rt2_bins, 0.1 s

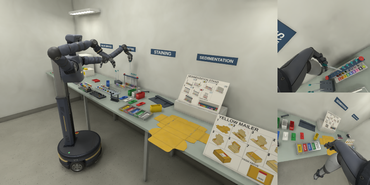R 425 -331 496, 0 0 -100, 100 0 0, 96, tips 15 -12 123, 21 106 124, 4 106 125, -13 107 122, -28 104 102. L 698 480 407, -3 1 -100, -78 -63 2, 5, tips 13 -36 125, 23 -55 125, 5 -57 126, -10 -41 61, -22 -40 55. Base. Camera 512 -1730 777, 14 92 -36, 99 -14 2

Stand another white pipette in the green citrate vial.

0 128 128 128 128 128 128 0 128 128 128 128 128 128 128 128 128 128 128 128 128 128 128 128 129 127 128 128 128 255 128 128 128 128 128 128 128 128 128 128 128 128 128 128 128 128 128 128
